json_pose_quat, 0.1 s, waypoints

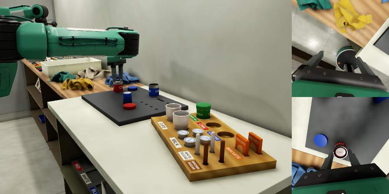R 690 -96 98, 0 0 -100, -98 -19 0, 49. L 517 289 240, 0 0 -100, 0 -100 0, 110. Base. Camera -272 -1045 378, 75 60 -28, 62 -79 -2
{"right": {"position": [0.690, -0.096, 0.098], "rotation": [0.000, 0.770, -0.638, 0.002], "gripper": 0.049}, "left": {"position": [0.517, 0.289, 0.240], "rotation": [0.001, 1.000, 0.000, -0.001], "gripper": 0.110}, "base": [0.000, 0.000, 0.000]}

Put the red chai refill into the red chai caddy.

{"right": {"position": [0.682, -0.101, 0.112], "rotation": [-0.002, 0.770, -0.639, 0.004]}, "left": {"position": [0.517, 0.288, 0.240], "rotation": [0.000, 1.000, 0.000, -0.001]}}
